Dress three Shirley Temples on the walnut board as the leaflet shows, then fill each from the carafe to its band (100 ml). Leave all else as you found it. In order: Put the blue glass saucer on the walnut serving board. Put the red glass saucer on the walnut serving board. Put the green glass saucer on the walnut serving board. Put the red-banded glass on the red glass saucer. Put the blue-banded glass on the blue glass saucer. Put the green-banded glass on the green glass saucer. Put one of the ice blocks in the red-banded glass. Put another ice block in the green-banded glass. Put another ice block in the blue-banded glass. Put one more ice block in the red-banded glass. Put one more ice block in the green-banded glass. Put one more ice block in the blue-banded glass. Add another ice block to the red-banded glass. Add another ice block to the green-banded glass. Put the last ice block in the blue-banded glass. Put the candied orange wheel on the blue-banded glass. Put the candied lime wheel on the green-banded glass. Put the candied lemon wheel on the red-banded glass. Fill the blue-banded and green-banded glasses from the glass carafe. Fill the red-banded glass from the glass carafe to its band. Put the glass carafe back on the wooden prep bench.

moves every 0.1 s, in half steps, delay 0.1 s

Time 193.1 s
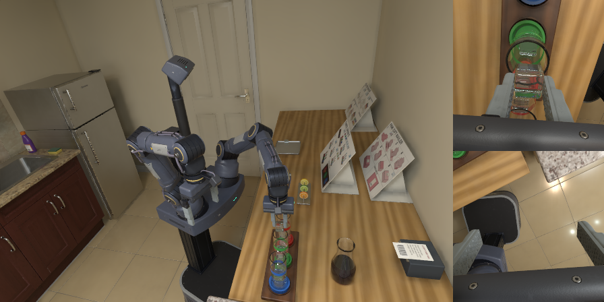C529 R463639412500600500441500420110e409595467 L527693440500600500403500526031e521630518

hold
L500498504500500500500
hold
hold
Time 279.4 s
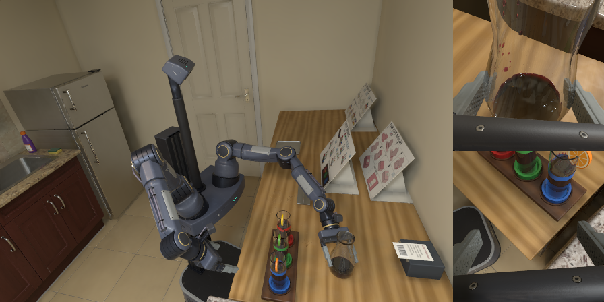C529 R475688406555576535553500415110e416604448 L582725414506551414400499493088e553675536

L500528502
L498514504
hold
hold
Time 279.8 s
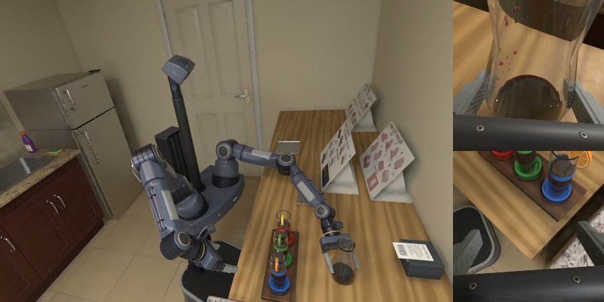C529 R475688406555576535553500415110e416604448 L583732414506550414400500493088e552682536

hold
hold
L498498502500500500523
hold
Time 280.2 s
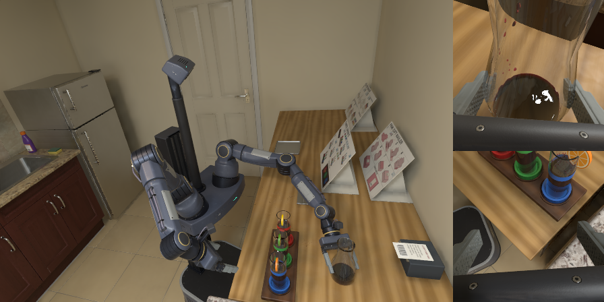C529 R475688406555576535553500415110e416604448 L583732414506550414400500493088e552682536

hold
hold
hold
hold
